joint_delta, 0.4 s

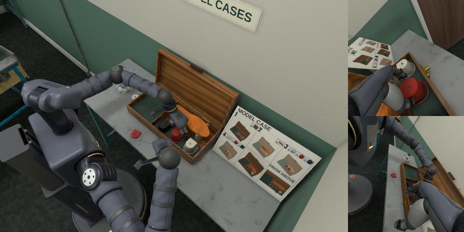R joints 121 91 -85 129 130 -84 -24, 310 -281 271, 0 0 -100, 34 94 0, 76, tips 15 1 125, 21 92 126, 4 93 126, -12 93 122, -27 92 108. L joints 85 8 -87 80 92 -55 -11, 521 -140 93, 0 -1 -100, -17 98 -1, 46, tips 15 -16 124, 24 -77 125, 7 -77 125, -10 -42 56, -22 -42 51. Torso joints 606. Base. Camera 114 -636 1122, 36 47 -81, 80 -60 0

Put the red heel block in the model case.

Rt500500500i500500500m500500500r500500500l500502500 L486499494499489510499485t502474494i499513498m499513497r500500500l500500500 B500500500
